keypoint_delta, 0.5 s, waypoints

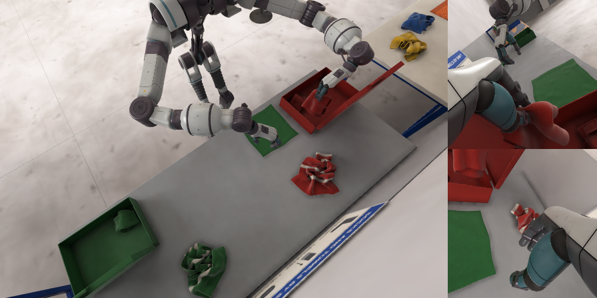R 138 974 490, 0 100 0, 99 0 -16, 56, tips 21 20 154, 30 96 154, 6 96 154. L 445 937 735, -18 97 -15, 77 24 60, 3, tips 19 -41 153, 32 -63 155, 6 -65 154. Base. Camera 1988, -6 90 42, 100 7 0

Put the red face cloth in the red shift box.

R500500500t500500500i500500501m500500501 L518506509498499498505501503t506465487i496523489m501511495 B500500500
